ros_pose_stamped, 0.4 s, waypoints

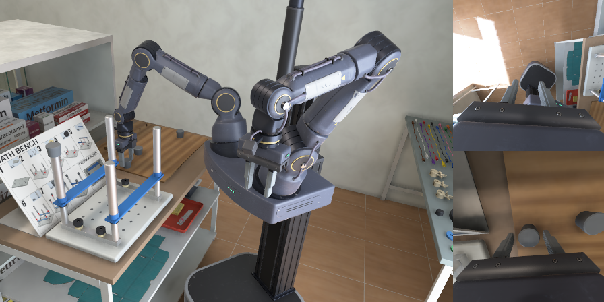R 356 -532 760, 0 0 -100, -77 -64 0, 62. L 296 338 1139, 0 0 -100, 43 -90 0, 42. Base. Camera 765 898 1618, -48 -74 -47, -86 51 8
right_pose: {position: {x: 0.3563, y: -0.5324, z: 0.7600}, orientation: {x: -0.905, y: 0.426, z: 0.000, w: 0.001}}
right_gripper: {position: 0.0618}
left_pose: {position: {x: 0.2960, y: 0.3378, z: 1.1387}, orientation: {x: -0.975, y: -0.223, z: -0.001, w: 0.001}}
left_gripper: {position: 0.0418}
base: {forward: 0.0000, left: 0.0000, turn_left: 0.000}

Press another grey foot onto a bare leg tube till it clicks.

right_pose: {position: {x: 0.3561, y: -0.5321, z: 0.7546}, orientation: {x: -0.905, y: 0.426, z: -0.001, w: 0.001}}
right_gripper: {position: 0.0298}
left_pose: {position: {x: 0.2962, y: 0.3378, z: 1.1386}, orientation: {x: -0.975, y: -0.223, z: -0.001, w: 0.001}}
base: {forward: 0.0000, left: -0.0001, turn_left: 0.000}
